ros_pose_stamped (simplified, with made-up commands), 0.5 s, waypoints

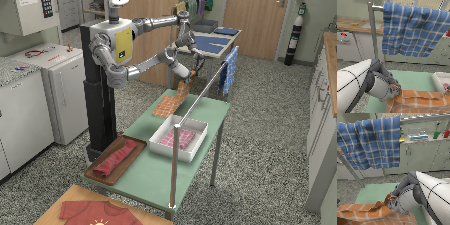R 630 -78 1083, 0 61 -79, 94 -27 -20, 0, tips 17 43 135, 26 55 136, 5 52 136, -12 51 132. L 629 105 1084, 0 -61 -79, -94 -27 21, 0, tips 17 -44 135, 26 -54 136, 6 -52 136, -11 -51 132. Base. Camera 1168 -1698 1847, -32 80 -51, 92 40 4
right_pose: {position: {x: 0.6304, y: -0.0780, z: 1.0831}, orientation: {x: -0.773, y: -0.544, z: -0.188, w: 0.265}}
right_gripper: {position: 0.0000}
right_thumb: {thumb_x: 0.0173, thumb_y: 0.0433, thumb_z: 0.1346}
right_index: {index_x: 0.0256, index_y: 0.0550, index_z: 0.1360}
right_middle: {middle_x: 0.0051, middle_y: 0.0521, middle_z: 0.1357}
right_ring: {ring_x: -0.0116, ring_y: 0.0515, ring_z: 0.1316}
left_pose: {position: {x: 0.6295, y: 0.1052, z: 1.0835}, orientation: {x: 0.775, y: -0.543, z: 0.187, w: 0.265}}
left_gripper: {position: 0.0000}
left_thumb: {thumb_x: 0.0174, thumb_y: -0.0438, thumb_z: 0.1346}
left_index: {index_x: 0.0263, index_y: -0.0539, index_z: 0.1357}
left_middle: {middle_x: 0.0063, middle_y: -0.0515, middle_z: 0.1357}
left_ring: {ring_x: -0.0115, ring_y: -0.0511, ring_z: 0.1317}
base: {forward: 0.0000, left: 0.0000, turn_left: 0.000}

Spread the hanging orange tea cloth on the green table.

right_pose: {position: {x: 0.6328, y: -0.0780, z: 1.0817}, orientation: {x: -0.774, y: -0.544, z: -0.186, w: 0.265}}
right_gripper: {position: 0.0001}
right_thumb: {thumb_x: 0.0202, thumb_y: 0.0720, thumb_z: 0.1218}
right_index: {index_x: 0.0206, index_y: 0.0368, index_z: 0.1279}
right_middle: {middle_x: 0.0057, middle_y: 0.0420, middle_z: 0.1304}
right_ring: {ring_x: -0.0116, ring_y: 0.0518, ring_z: 0.1315}
left_pose: {position: {x: 0.6319, y: 0.1059, z: 1.0819}, orientation: {x: 0.775, y: -0.542, z: 0.186, w: 0.266}}
left_thumb: {thumb_x: 0.0204, thumb_y: -0.0729, thumb_z: 0.1217}
left_index: {index_x: 0.0205, index_y: -0.0364, index_z: 0.1278}
left_middle: {middle_x: 0.0055, middle_y: -0.0422, middle_z: 0.1303}
left_ring: {ring_x: -0.0115, ring_y: -0.0518, ring_z: 0.1316}
base: {forward: 0.0002, left: 0.0000, turn_left: 0.000}
